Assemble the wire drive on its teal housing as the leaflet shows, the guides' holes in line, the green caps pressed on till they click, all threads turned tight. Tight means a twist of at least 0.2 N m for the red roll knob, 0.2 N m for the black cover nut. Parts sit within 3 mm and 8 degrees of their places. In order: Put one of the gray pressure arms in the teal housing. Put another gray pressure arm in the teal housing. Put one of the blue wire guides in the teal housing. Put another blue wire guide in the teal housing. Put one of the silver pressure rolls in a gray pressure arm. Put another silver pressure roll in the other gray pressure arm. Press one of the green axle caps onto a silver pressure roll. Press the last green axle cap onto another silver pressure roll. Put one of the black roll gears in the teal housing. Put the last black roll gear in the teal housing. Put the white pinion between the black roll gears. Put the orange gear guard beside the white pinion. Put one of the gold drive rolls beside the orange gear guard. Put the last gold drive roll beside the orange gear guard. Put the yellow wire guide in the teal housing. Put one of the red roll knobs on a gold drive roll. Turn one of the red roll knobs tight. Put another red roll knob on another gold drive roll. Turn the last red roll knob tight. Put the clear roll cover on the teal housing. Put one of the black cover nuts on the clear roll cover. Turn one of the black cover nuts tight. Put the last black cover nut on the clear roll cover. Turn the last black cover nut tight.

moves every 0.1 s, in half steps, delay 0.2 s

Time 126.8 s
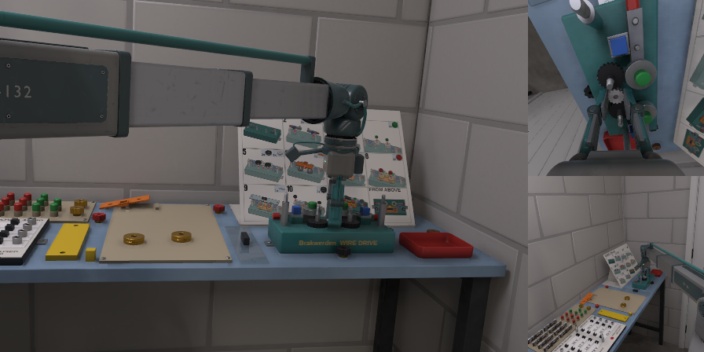C511 R541569512500600500499500600025e524511493

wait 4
R502508499
R500508500
hold
R501506502
hold
R503508501
hold
R504506500
hold
R503508498
hold
R502508496
R501506497
R500506496
R498508497
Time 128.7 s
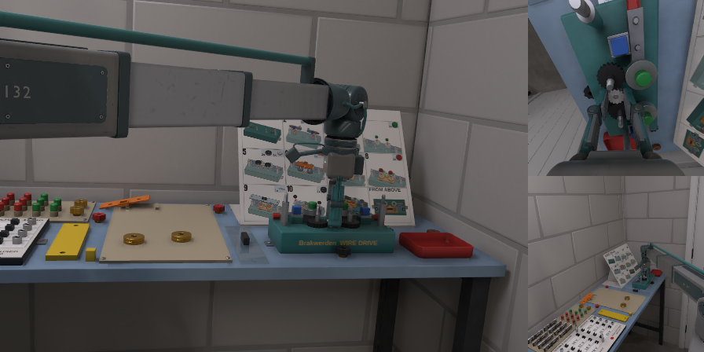C511 R541569512500600501499499600025e525512492

R499508498
R497506499
hold
R496508500
R497508502
R498506504
R499506505
R500508504
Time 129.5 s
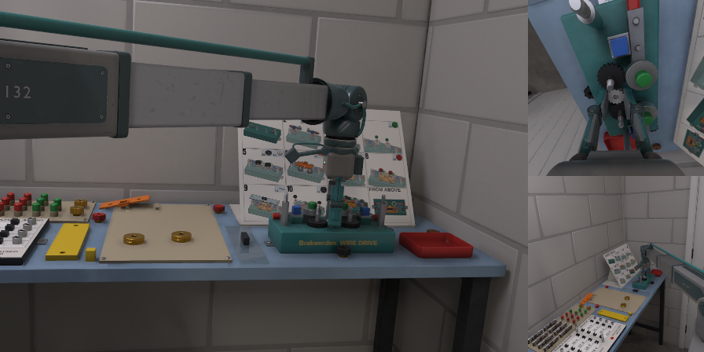C511 R541569512500600500499500600025e524512493

R501508506
R503506505
R505508504
hold
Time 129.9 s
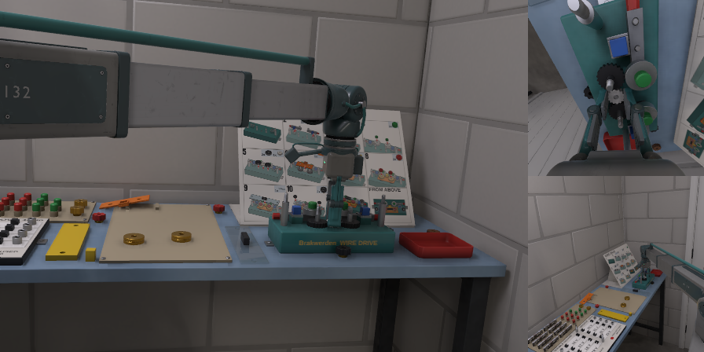C511 R541569512500600500499500600025e524512493

R505508504
R506508503
R508508502
R507508500
R506508499
hold
R505506497
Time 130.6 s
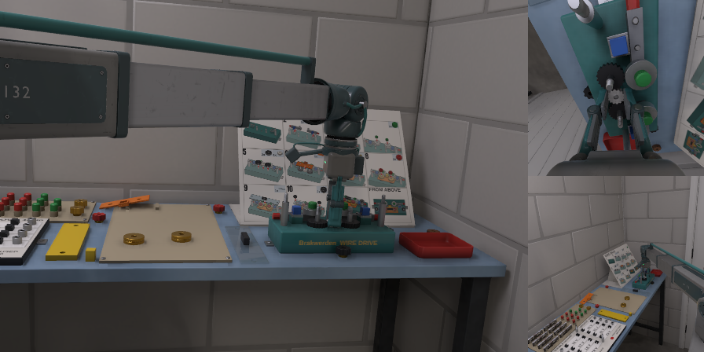C511 R541569512499600500499500600025e525512493

hold
R502508496
hold
R500508496
R499506498
hold
R497508499
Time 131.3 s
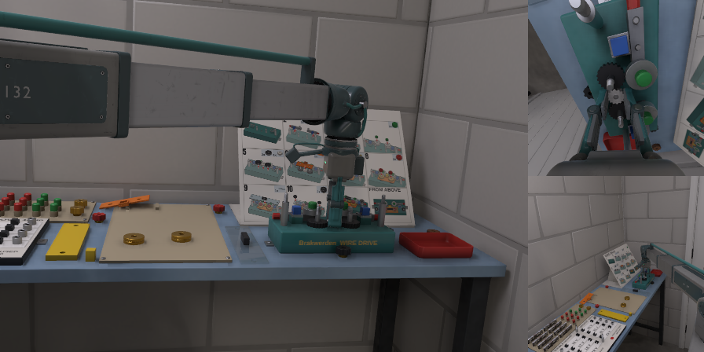C511 R541569512500600501499499600025e525512492

hold
R498508501
R498506504
R499508503
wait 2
R501506502
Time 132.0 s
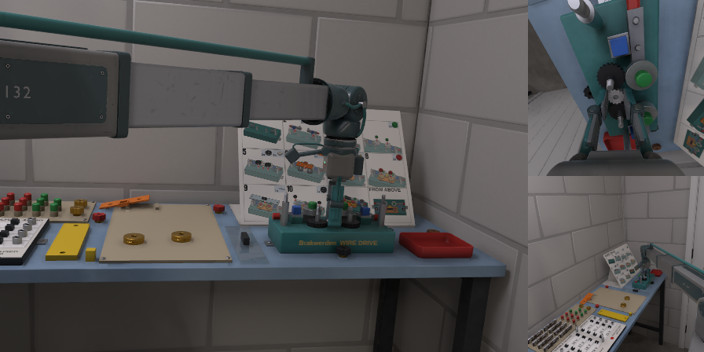C511 R541569512500600500499500600025e524512493

hold
R499508503
hold
R501508502500504500500
hold
R499508503500500500500
R499506503500494500500
R501508502
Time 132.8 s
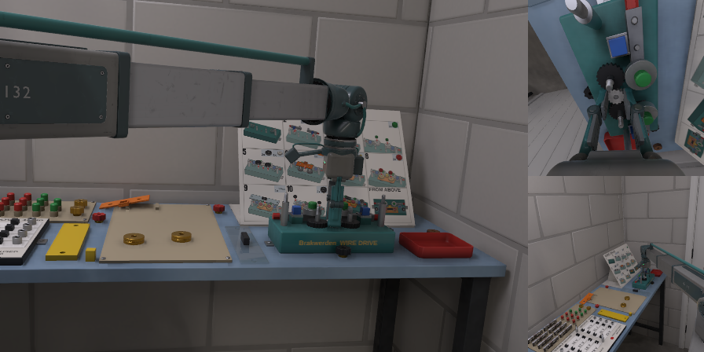C511 R541569512500600500501500600025e524512493

R501508502500498500500
R500508500500504500500
R499506503500506500500
hold
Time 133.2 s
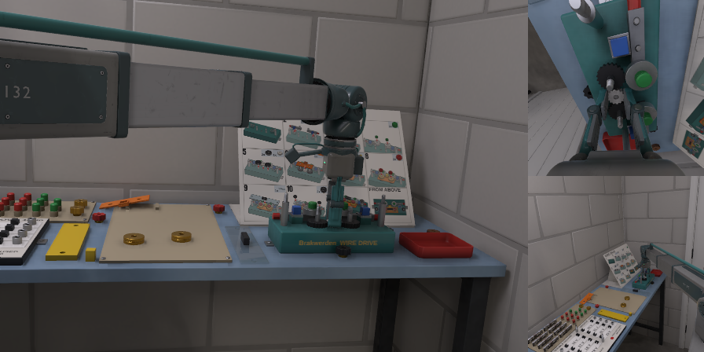C511 R541569512500600500499500600025e524512493

R501508502500496500500
R501508502500492500500
R501508502500496500500
R501506502500502500500
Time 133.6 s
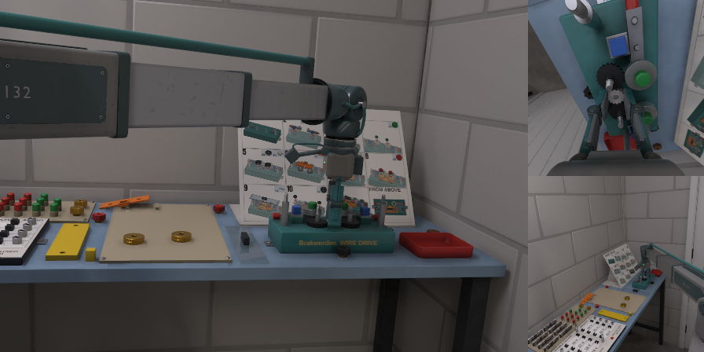C511 R541569512500600500499500600025e524512493

R503508501500508500500
hold
R503508501500498500500
R503506501500494500500
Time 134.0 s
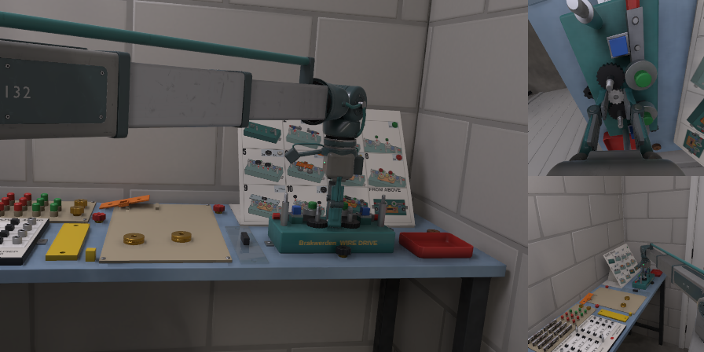C511 R541569512500600500501500600025e524512493

R502508499
R502508499500500500500
R502508499500506500500
hold
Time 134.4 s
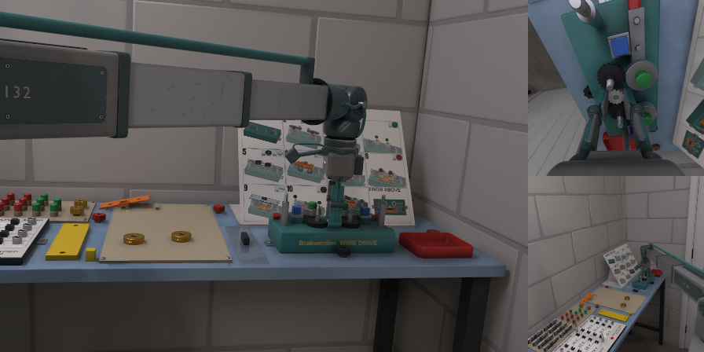C511 R541569512500600500498500600025e524512493

R501506497500500500500
R499506498500494500500
R500508500
R498508501498500501500
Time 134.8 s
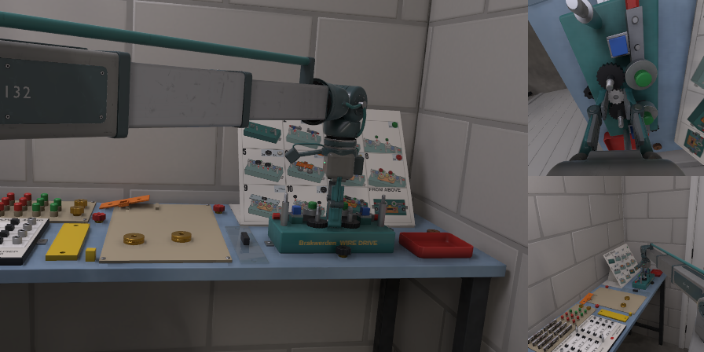C511 R541569512500600500500500600025e524512493

R498508501498506501500
hold
R501506502500502500500
R500506504500496500500
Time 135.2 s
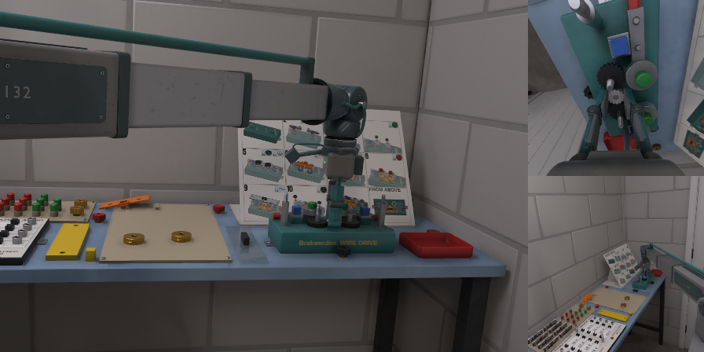C511 R541569512500600500500500600025e524512493

R500508504500494500500
R502508503500496500500
R503508501500504500500
R504508502500506500500
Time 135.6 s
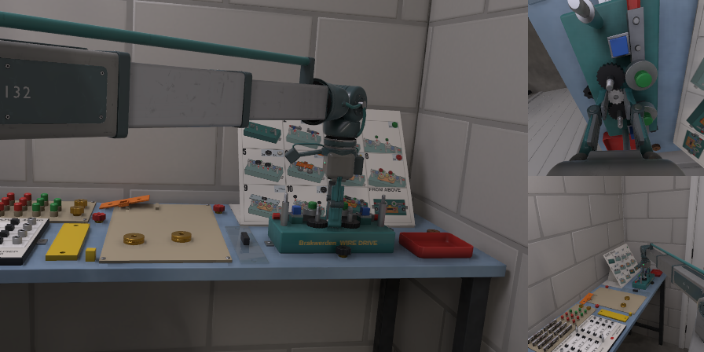C511 R541569512500600500498500600025e524512493

hold
R504508500500498500500
R503506498500494500500
R503508498
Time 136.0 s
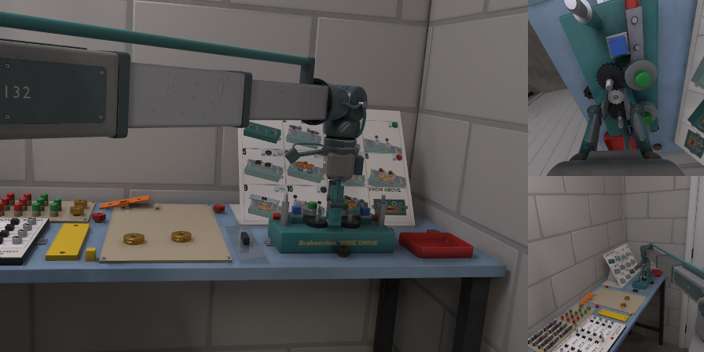C511 R541569512500600500500500600025e524512493

R503508498500502500500
R502508499500506500500
R501508497
R500506496500500500500
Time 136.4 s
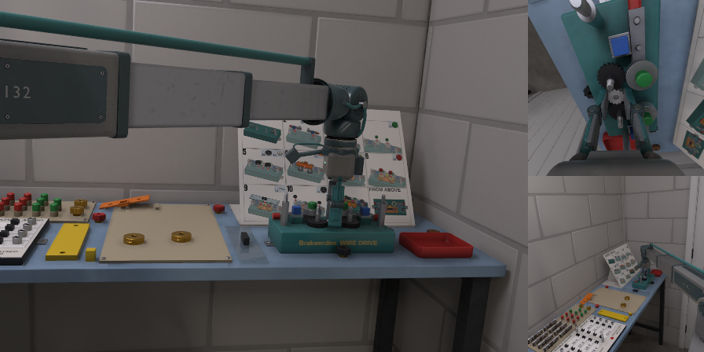C511 R541569512500600500500500600025e525512493

R498508497500494500500
R499508498
R497506499498500501500
R497506499498506501500
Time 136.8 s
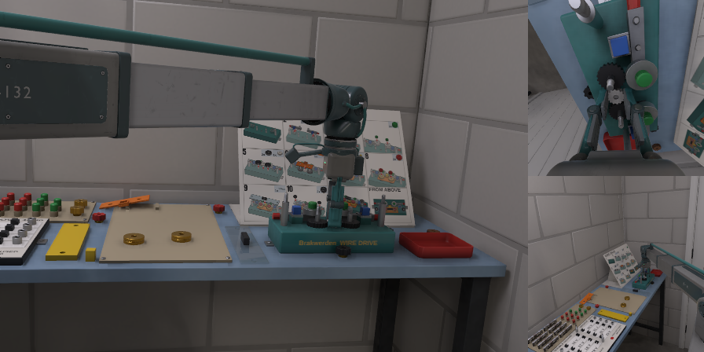C511 R541569512500600501499499600025e524512492

R497508499
R496508500500502500500
R497508502500496500500
R498506504498494501500
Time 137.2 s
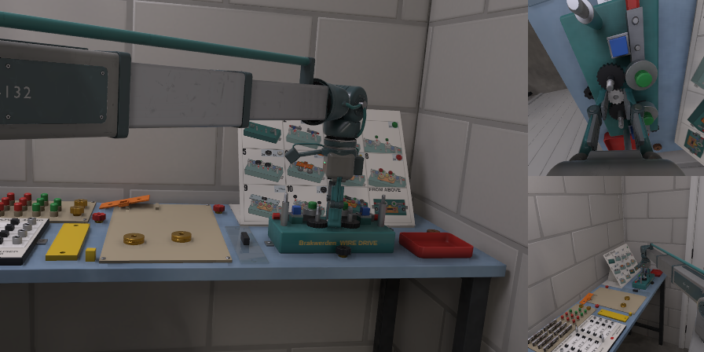C511 R541569512500600500500500600025e524512493

R498508504498498501500
R499508505500504500500
R500508504500506500500
R501506506501502502500
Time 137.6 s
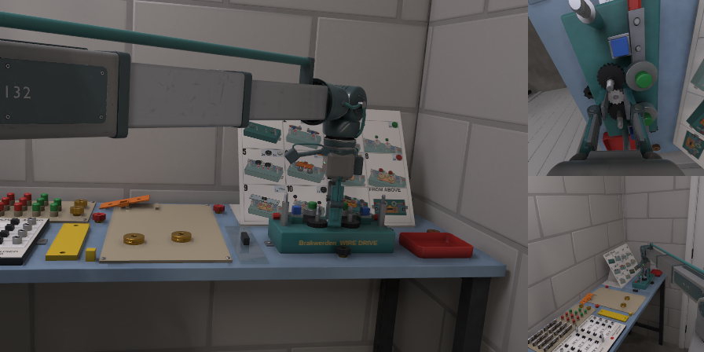C511 R541569512500600500499500600025e524512493

R501508506501496502500
R503508505501492502500
R503508505500496500500
R506508506500502500500
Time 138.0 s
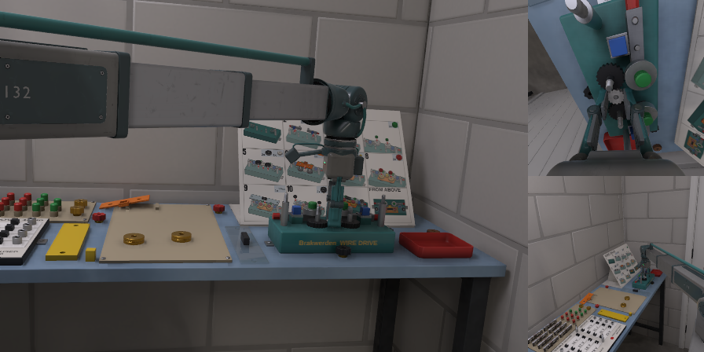C511 R541569512500600500499500600025e524512493

R505508504502508499500
R506508503502506499500
R505508501502498499500
R505508501502494499500
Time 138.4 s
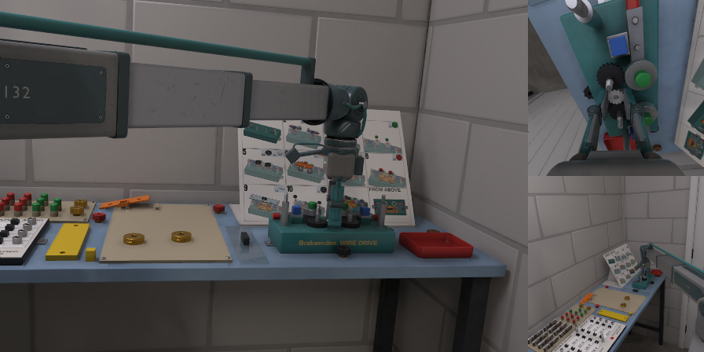C511 R541569512500600499500501600025e525512494

hold
R505506501500500500500
R503508501500506500500
hold
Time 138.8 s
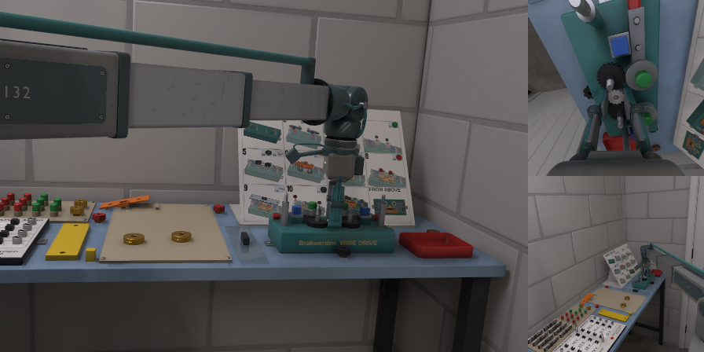C511 R541569512500600500498500600025e525512493

R504508500499500498500
R503506501499494498500
hold
R503508501500500500500
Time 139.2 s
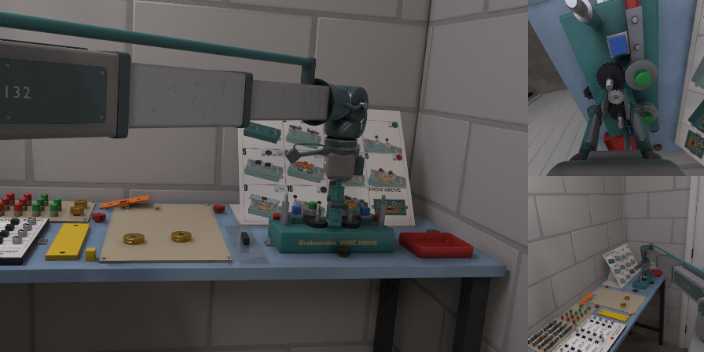C511 R541569512500600500500500600025e525512493

R502508499500506500500
R503508501
R503508501500502500500
R503508501500496500500
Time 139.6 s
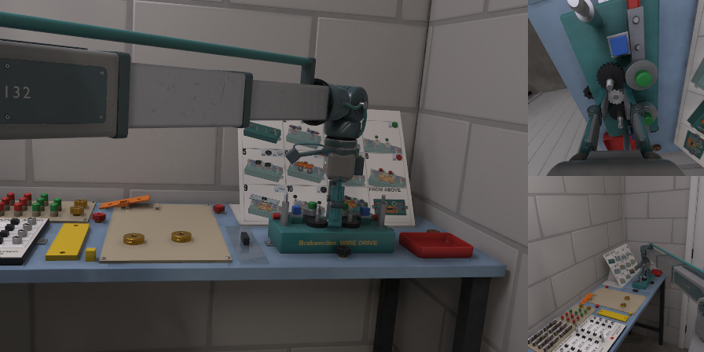C511 R541569512500600500500500600025e525512493

R500508500500494500500
R501508502500496500500
R503508501500504500500
R503506501500508500500
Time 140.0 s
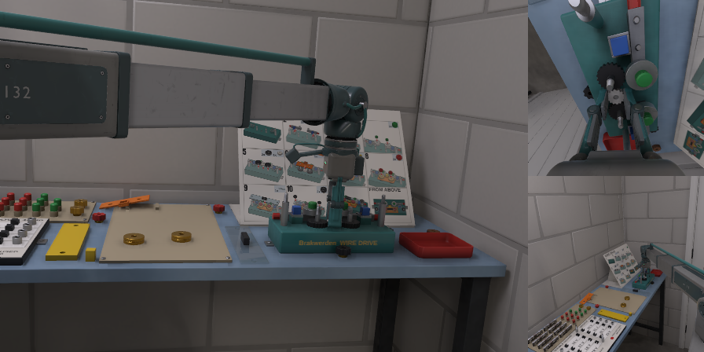C511 R541569512500600500498500600025e525512493

R500508500500504500500
R500508500500496500500
R503508501500492500500
R502508499500496500500
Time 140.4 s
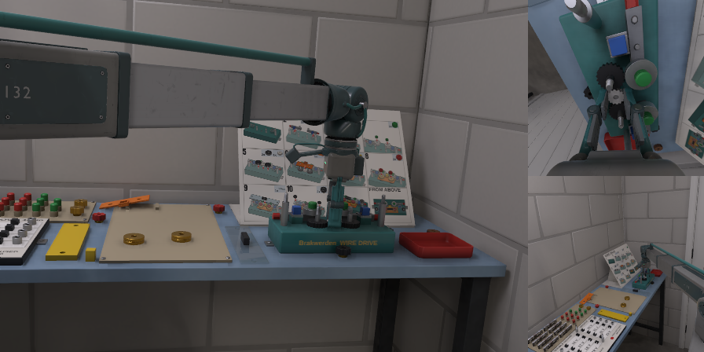C511 R541569512500600500500500600025e525512493

R500506500500502500500
R499508498500508500500
R497508499500506500500
R500508500500500500500
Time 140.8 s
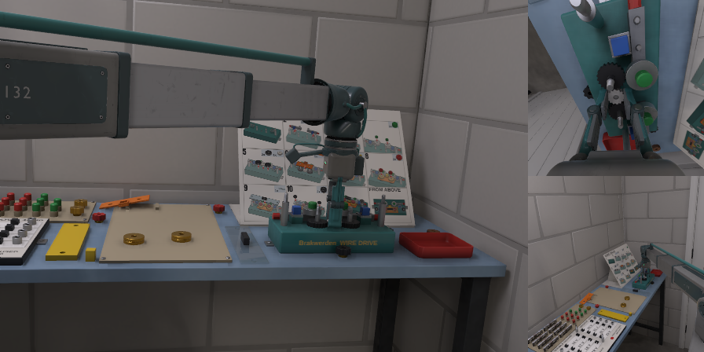C511 R541569512500600500499500600025e525512493

R498506501500494500500
R497508499
R497508502500500500500
R498508501500506500500
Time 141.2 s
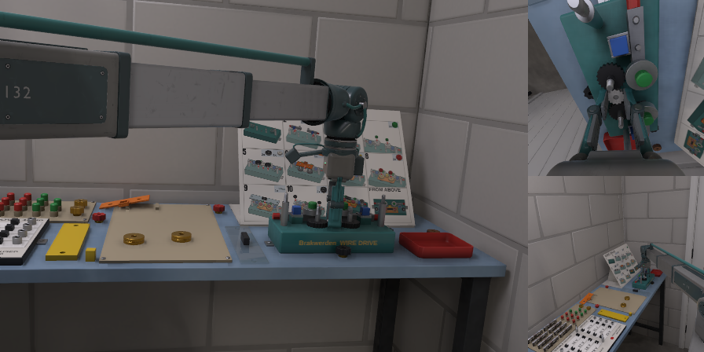C511 R541569512500600500499500600025e524512493

R499506503
R499508503500500500500
R499508503500494500500
R500508504
